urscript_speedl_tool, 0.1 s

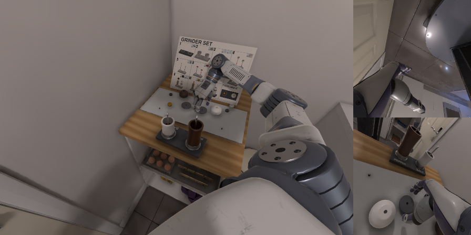R 134 512 555, 0 100 -1, -77 0 -64, 66, tips 15 6 125, 24 88 125, 6 88 125, -10 40 66, -21 39 60. L -213 831 -155, 57 21 -80, 48 -87 12, 96, tips 15 12 123, 21 -106 124, 4 -106 125, -13 -107 122, -28 -104 102. Base. Head -37 47. Camera 1413, 0 73 68, 100 0 0

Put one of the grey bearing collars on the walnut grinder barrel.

speedl(in_tool([0.003, 0.005, 0.064, 0.00, 0.00, 0.00]), a=5) # right
rq_move(78) # right
set_thumb([0.000, 0.000, 0.000]) # right
set_index([0.000, 0.000, 0.000]) # right
set_middle([0.000, 0.000, 0.000]) # right
set_ring([0.000, 0.000, 0.000]) # right
set_little([0.000, 0.000, 0.000]) # right
speedl(in_tool([0.000, 0.000, 0.000, 0.00, 0.00, 0.00]), a=5) # left
rq_move(0) # left
set_thumb([0.000, 0.000, 0.000]) # left
set_index([0.000, 0.000, 0.000]) # left
set_middle([0.000, 0.000, 0.000]) # left
set_ring([0.000, 0.000, 0.000]) # left
set_little([0.000, 0.000, 0.000]) # left
set_base([0.000, 0.000, 0.00])
set_head([0.00, 0.00])
